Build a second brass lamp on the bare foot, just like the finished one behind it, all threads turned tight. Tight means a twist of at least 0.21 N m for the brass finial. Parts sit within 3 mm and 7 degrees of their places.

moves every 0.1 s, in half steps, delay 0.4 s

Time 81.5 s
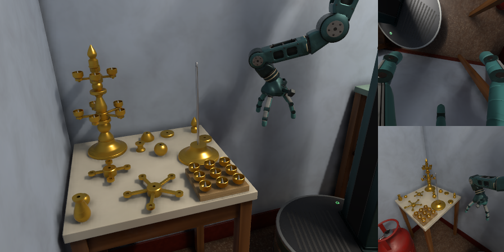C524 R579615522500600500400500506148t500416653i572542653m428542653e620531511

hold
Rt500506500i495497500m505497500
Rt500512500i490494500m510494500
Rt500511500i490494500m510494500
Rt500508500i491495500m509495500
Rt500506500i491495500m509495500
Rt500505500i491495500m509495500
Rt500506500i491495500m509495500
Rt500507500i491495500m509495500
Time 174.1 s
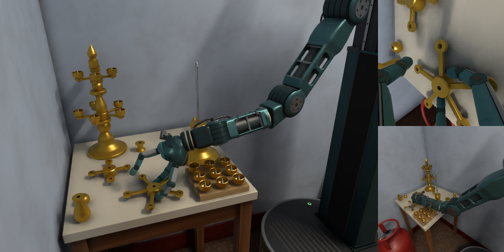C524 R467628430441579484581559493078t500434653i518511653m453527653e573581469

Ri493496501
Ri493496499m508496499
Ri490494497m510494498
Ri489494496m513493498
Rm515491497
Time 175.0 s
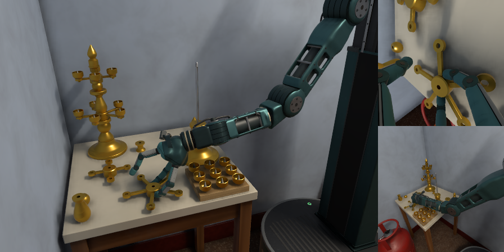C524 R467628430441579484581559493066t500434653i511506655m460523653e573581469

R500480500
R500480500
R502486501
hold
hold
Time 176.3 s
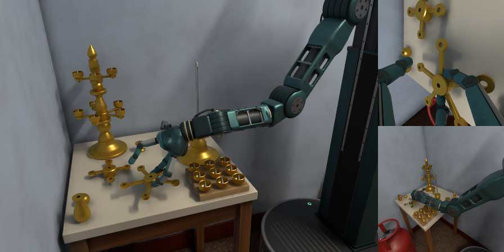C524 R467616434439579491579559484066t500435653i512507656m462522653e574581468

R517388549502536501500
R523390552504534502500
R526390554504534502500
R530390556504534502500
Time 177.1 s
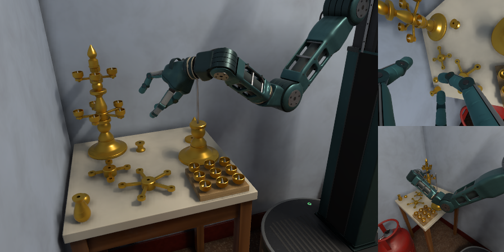C524 R474569455440576525559563449057t500434653i502501651m464521653e567572461

R555412568504536502500
R566426572502538501500
R574442574502540501500
R575470568502540501500
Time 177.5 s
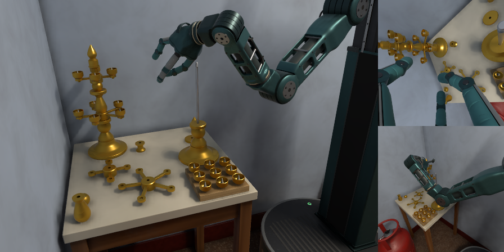C524 R483548467446575538545564438057t500434653i502501651m464521653e561564458

R572494557502536501500
R556510540502526501500
R537514524503518499500
R520510510
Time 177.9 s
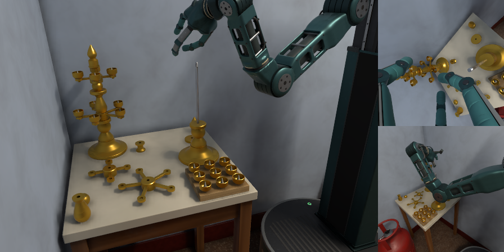C524 R498536482457575551526564428057t500434653i502501651m463521653e558560458

hold
hold
hold
Ri507504500m490506500
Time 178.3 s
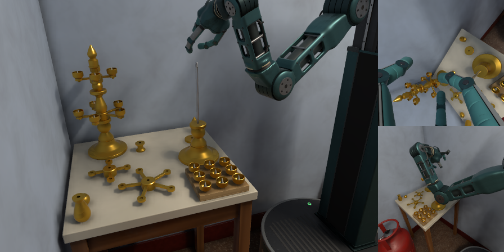C524 R507538488465574557516565426057t500434653i502501651m463521653e560564459

hold
Ri507504500
Ri508505501
Ri509505502
Ri509505502
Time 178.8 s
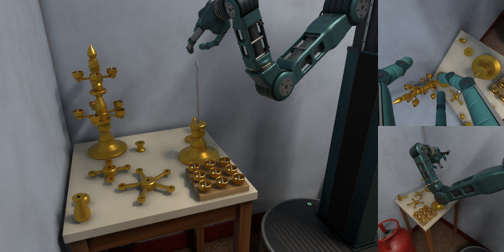C524 R507538488465574557516565426063t500434653i505503650m459524653e560564459

hold
hold
hold
R483502494505494498500
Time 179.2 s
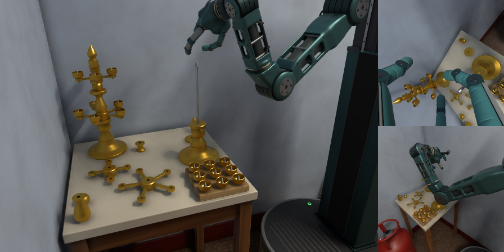C524 R507538488465574558516565426074t500434653i514508652m454527653e560564459

R465502484514486494500
R438504473523474489500
R418508463530464486500
R407524453530458486500
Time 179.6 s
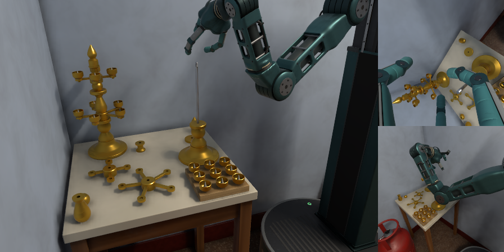C524 R507538488465574558516565426077t500434653i519511653m454527653e560564459

R407542445530456486500
R417562442524456488500
R432580440519460489500
R445592440512462490500
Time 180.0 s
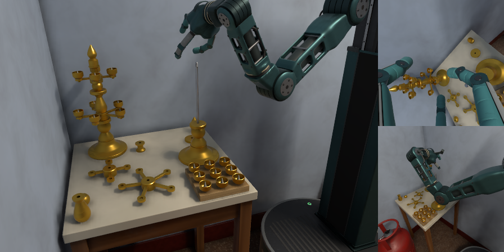C524 R493539482459567562535575444077t500434653i519511653m454527653e561564458

R453600442506464492500
R463602445499466493500
R467604445496466494500
R471604447492468494500
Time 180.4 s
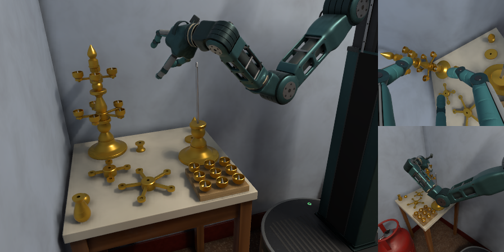C524 R477553470447561559555578469077t500434653i519511653m454527653e564569459

R475606449488468492500
R478606451484468492500
R482608452480470492500
R483610453472472493500
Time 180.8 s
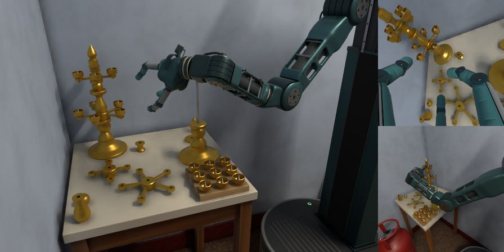C524 R468577457437565543566574485077t500435653i519511653m454527653e569574462

R486608457469472491500
R490598463467474490500
R493586474467480490500
R497564485472486493500
